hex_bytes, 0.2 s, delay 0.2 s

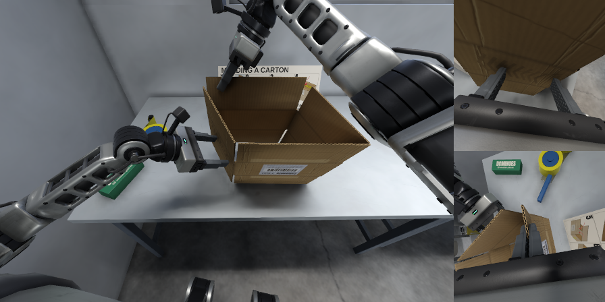R -12 182 418, -50 87 -2, 2 4 100, 3. L -26 322 316, 78 48 40, 38 15 -91, 80. Base. Head 10 46. Camera 490, 0 72 70, 100 0 0

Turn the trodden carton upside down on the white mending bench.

80583486B7887FD80AFFF72E7737326118068CF45C800800800800800
